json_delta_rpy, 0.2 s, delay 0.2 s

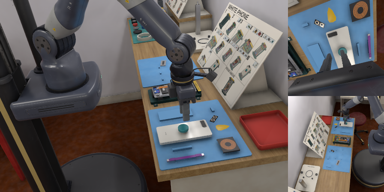R 455 -229 71, 1 1 -100, 1 -100 -1, 31. Base. Camera 316 -914 593, 2 85 -53, 99 -10 -12

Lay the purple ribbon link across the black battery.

{"arm": {"position": {"x": 0.4, "y": -44.4, "z": -7.7}}}
